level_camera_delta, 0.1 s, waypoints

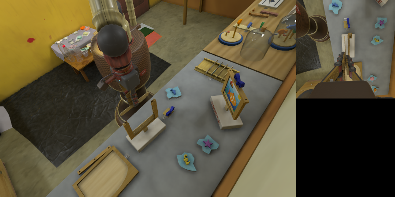R -124 509 380, 0 100 0, 67 0 -74, 1. Base. Camera 1577, -11 79 61, 99 13 0

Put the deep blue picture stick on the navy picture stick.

R513514486500500500499 B501501500
